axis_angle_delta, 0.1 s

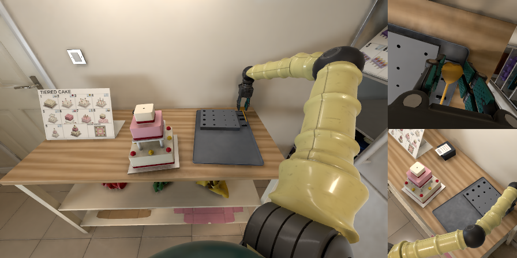R 643 -900 75, 1 0 -100, -65 -76 -1, 39. Base. Head -37 38. Camera 119 -83 617, 62 -46 -63, -61 -80 -2

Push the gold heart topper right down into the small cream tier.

position: 0.0 0.0 1.2; rotation: 0.03 0.99 0.10 0.2; gripper: 0.0
base: 0.0 0.0 0.0
head: 0.1 0.0
